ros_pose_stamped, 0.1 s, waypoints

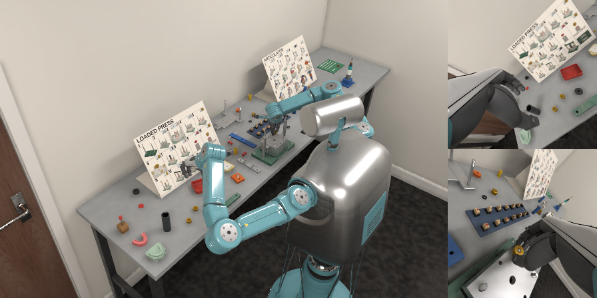R 525 -309 89, 0 0 -100, 30 -95 0, 19, tips 15 31 124, 24 65 125, 6 65 125. L 430 351 296, 0 -1 -100, -100 -1 0, 63, tips 15 -7 125, 21 -85 125, 4 -86 125. Base. Camera -389 1125 1388, 50 -57 -64, -75 -66 0
right_pose: {position: {x: 0.5252, y: -0.3086, z: 0.0892}, orientation: {x: -0.988, y: -0.152, z: -0.003, w: 0.001}}
right_gripper: {position: 0.0192}
right_thumb: {thumb_x: 0.0150, thumb_y: 0.0307, thumb_z: 0.1235}
right_index: {index_x: 0.0239, index_y: 0.0651, index_z: 0.1251}
right_middle: {middle_x: 0.0057, middle_y: 0.0648, middle_z: 0.1251}
left_pose: {position: {x: 0.4304, y: 0.3512, z: 0.2963}, orientation: {x: 0.710, y: -0.704, z: 0.003, w: 0.001}}
left_gripper: {position: 0.0635}
left_thumb: {thumb_x: 0.0151, thumb_y: -0.0073, thumb_z: 0.1246}
left_index: {index_x: 0.0210, index_y: -0.0854, index_z: 0.1253}
left_middle: {middle_x: 0.0042, middle_y: -0.0860, middle_z: 0.1249}
base: {forward: 0.0000, left: 0.0000, turn_left: 0.000}

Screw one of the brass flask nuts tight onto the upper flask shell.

right_pose: {position: {x: 0.5255, y: -0.3092, z: 0.0896}, orientation: {x: -0.958, y: -0.288, z: -0.002, w: 0.002}}
right_gripper: {position: 0.0190}
right_thumb: {thumb_x: 0.0147, thumb_y: 0.0317, thumb_z: 0.1234}
right_index: {index_x: 0.0241, index_y: 0.0652, index_z: 0.1250}
right_middle: {middle_x: 0.0058, middle_y: 0.0656, middle_z: 0.1252}
left_pose: {position: {x: 0.4304, y: 0.3502, z: 0.2965}, orientation: {x: 0.710, y: -0.704, z: 0.003, w: 0.001}}
left_gripper: {position: 0.0637}
left_thumb: {thumb_x: 0.0152, thumb_y: -0.0078, thumb_z: 0.1246}
left_index: {index_x: 0.0210, index_y: -0.0856, index_z: 0.1253}
left_middle: {middle_x: 0.0043, middle_y: -0.0866, middle_z: 0.1259}
base: {forward: -0.0001, left: -0.0004, turn_left: 0.000}
